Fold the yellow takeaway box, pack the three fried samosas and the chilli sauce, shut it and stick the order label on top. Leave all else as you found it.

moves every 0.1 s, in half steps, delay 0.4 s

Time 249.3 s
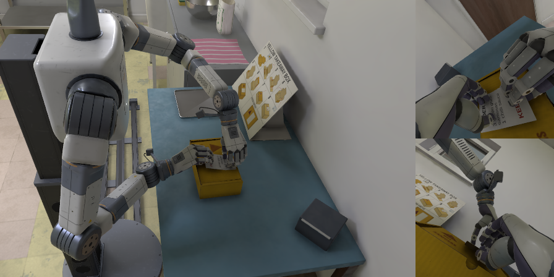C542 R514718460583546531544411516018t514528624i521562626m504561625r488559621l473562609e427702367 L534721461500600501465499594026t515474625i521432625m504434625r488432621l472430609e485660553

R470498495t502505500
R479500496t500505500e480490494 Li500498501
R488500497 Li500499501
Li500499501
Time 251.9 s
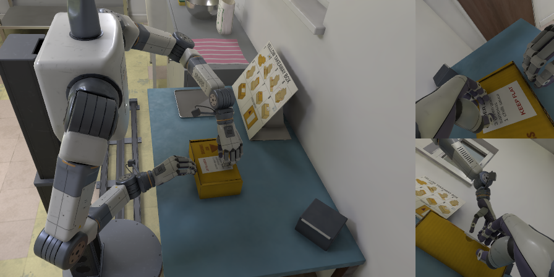C542 R500726452583547531544412516014t515532624i520561626m504561625r488562622l473564609e423698360 L529719461499600502465497594027t515474625i521433625m504431626r488432621l472430609e484660554

Rm499502501 L461510494
L460510496i501500501m501498501
Rm499503501 L458510495
L459510493i501499501m501497501
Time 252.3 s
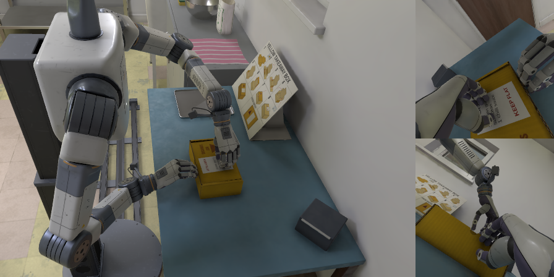C542 R501729452583546531543411516013t515532624i520561626m504560625r488562621l473564609e424699360 L526721460500600502465498594025t515474625i520433625m504434625r488432621l472430609e482662555

Rm500503501 L459512493
R503498499 L465504495i501498500
R497490498m500504502 L479490499e502492504
R489484498 L493476500
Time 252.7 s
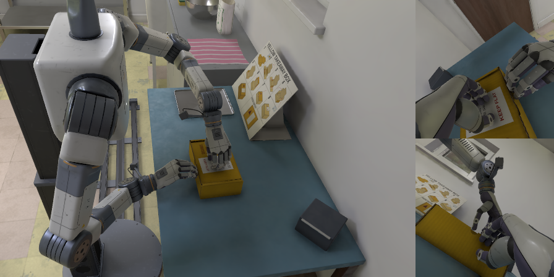C542 R501729452583547531544411516013t515532624i520561626m504560625r488562621l473564609e424699361 L518721459500600502465498594025t515474625i521434625m504433625r488432621l472430609e480663556

R483484497 L500466500m499500500
R485488498m500499499 L500470500i499500500m499501500
R492494497m500498499
L500496500
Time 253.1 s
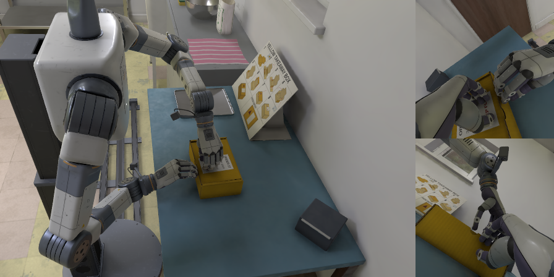C542 R500728452583547531544412516015t515532624i520561626m504563626r488562621l473564609e423698360 L512720458499600502465498594027t515474625i522432626m505431626r488432621l472430609e479663557

hold
hold
L500500500
hold
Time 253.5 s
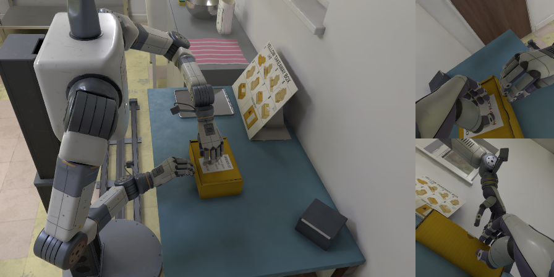C542 R498726452583547531544412516015t515532624i520561626m504562626r488562621l473564609e421697359 L512715458499600502465497594027t515474625i521432626m504432626r488432621l472430609e480661558

R499498502
R497498501
hold
hold
hold
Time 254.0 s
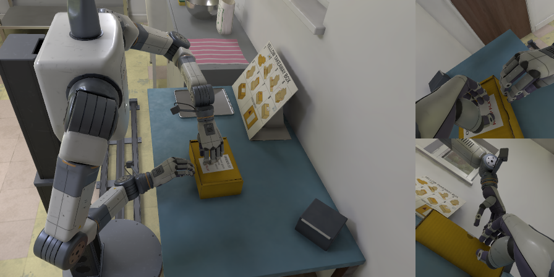C542 R498726452583547531544412516014t515532624i520561626m504562625r488562621l473564609e421697359 L512715458499600502465497594027t515474625i521432626m504432626r488432621l472430609e480661558

R503460495499500502500t500490500i501511500m500510500r500510500l500509500 L498486534500492500500t500510500i500490500m500490500r500490500l500490500
R510424485498498503500t500478500i500517500m500519500r500520500l498522500e474480474 L492472568500484500500t500522500i500478500m500483500r500483501l499479499
R525420461495496508500t500479500i500522500l499517500 L490466586500480500500t500532500i500469500m500468500r500473501l498472496
R540442437493492512500m500514500r500512500l501511499 L487466584500480500500t500527499i500474499m500472500r500475501l500477493
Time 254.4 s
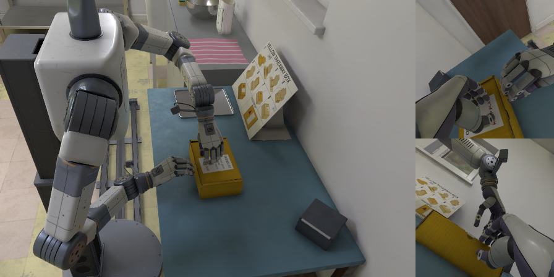C542 R498725452583547531544412516014t515532624i520561626m504562625r488562621l473564609e421697359 L512715458499600502465497594027t515474625i521432626m504432626r488432621l472430609e480661558

R553456420492490516500r500506500l501505499 L491466582500480500500t500519498m500479499r500479499l501487494
R560460413491490518500 L494468581502480501500i500493498r500488499l501494497
R560460413491488518500 L493468583502480501500i500496499
R556460415491488518500e554434411 L490466583500480500500
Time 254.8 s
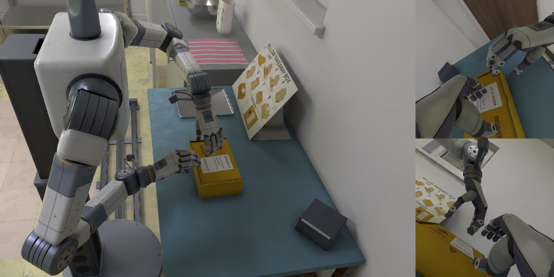C542 R502711444579553532548415521055t515511625i521582626m504581626r488581622l472583609e418691350 L510708474499600502453498588087t515504625i521402626m504403627r488405623l470402606e469655570

R556460415491490518500e576416402 L490466583500480500500
R559462414491490518500e590394403 L491466582500482500500
R562464414491490518500e590372410 L494466581502482501500
R556466419491492518500 L494470577502482501500l500499499
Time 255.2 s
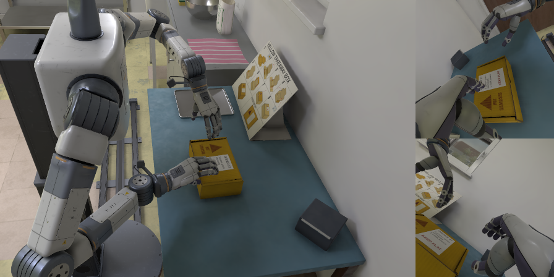C542 R514704426568565535557424531060t515509624i521585626m504585626r488584622l472587609e425679332 L509701491499600502441498580096t515512623i521394624m504394625r488393622l472397603e454645581

R535476449 L496480552500488500500
R511490483498498503500
hold
hold
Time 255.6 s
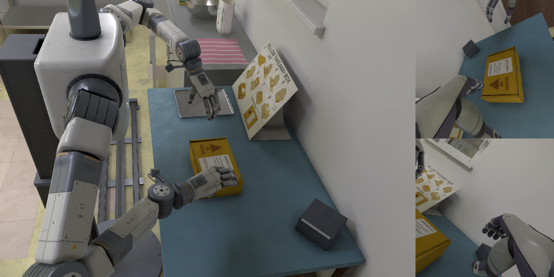C542 R526696408556575535563434540060t515509624i521585626m504585626r488584622l472587609e443654313 L507694508499600502430497572096t515512623i521394624m504394625r488393622l472397603e439634587

hold
hold
R500500500
hold
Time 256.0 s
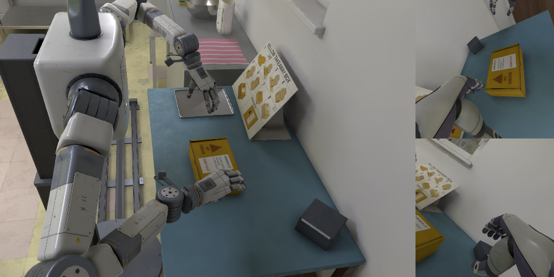C542 R527695406554576535564435542060t515509624i521585626m504585626r488584622l472587609e445649311 L507693510499600502429498570096t515512623i521394624m504394625r488393622l472399604e436633587

hold
hold
hold
hold
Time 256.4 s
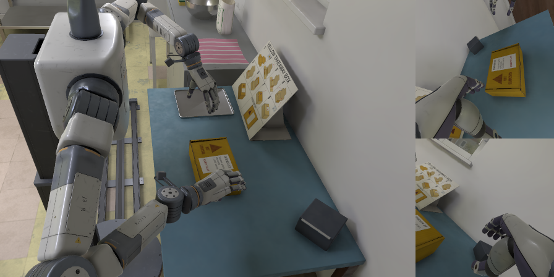C542 R527695406554576535564435541060t515509624i521585626m504585626r488584622l472587609e444650311 L507694510499600502429498570096t515512623i521394624m504394625r488393622l472399604e436633587

hold
hold
hold
hold
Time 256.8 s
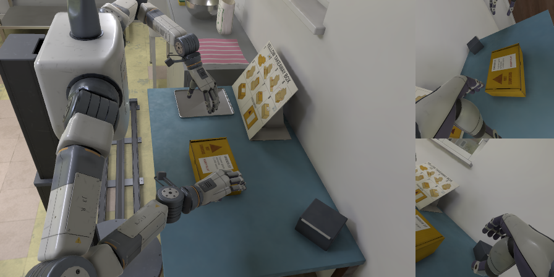C542 R527695406554576535564435541060t515509624i521585626m504585626r488584622l472587609e444650311 L507694510498600502429497570096t515512623i521394624m504394625r488393622l472399604e437633587

done
